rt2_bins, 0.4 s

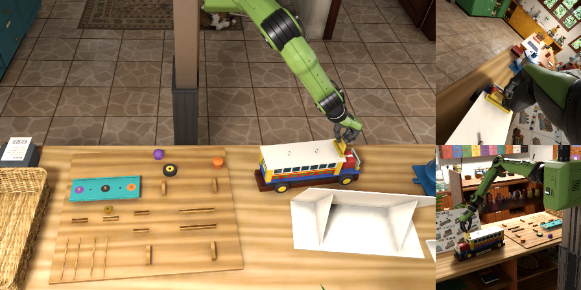R 430 -500 193, 0 -4 -100, 99 16 0, 1, tips 16 37 124, 24 53 125, 7 53 125, -10 43 55. Base. Camera -88 -1476 1172, 6 70 -72, 100 -5 4

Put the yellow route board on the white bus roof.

0 128 128 125 128 128 128 255 128 128 128 128 128 128 128 128 128 128 128 128 128 128 128
